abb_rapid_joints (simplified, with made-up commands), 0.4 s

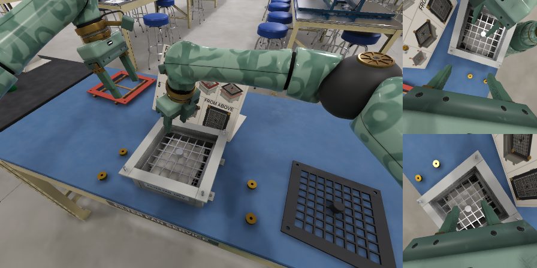R joints 101 3 -95 73 114 -85 48, 537 77 193, 17 20 -96, 75 -67 -1, 51. L joints 95 29 -64 62 142 -136 -19, 587 211 292, -7 -25 -97, -97 24 1, 81. Torso joints 334. Base. Head 0 46. Camera 148 0 551, 69 0 -72, 0 -100 0
T_ROB_R: MoveAbsJ [100.8,2.5,-95.5,73.4,113.9,-85.0,48.0], v10, fine, tool0;
T_ROB_R: g_MoveTo 50.8;
T_ROB_L: MoveAbsJ [95.1,29.1,-63.9,61.5,141.8,-135.9,-18.8], v10, fine, tool0;
T_ROB_L: g_MoveTo 81.2;
Set_torso [334.4];
Set_base [0.0,0.0,0.0];
Set_head [0.0,46.1];

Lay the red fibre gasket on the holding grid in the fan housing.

T_ROB_R: MoveAbsJ [100.8,2.4,-95.5,73.1,113.9,-85.0,47.9], v50, fine, tool0;
T_ROB_L: MoveAbsJ [95.0,29.0,-63.9,61.3,141.7,-135.9,-19.0], v150, fine, tool0;
Set_base [12.8,104.2,-11.1];
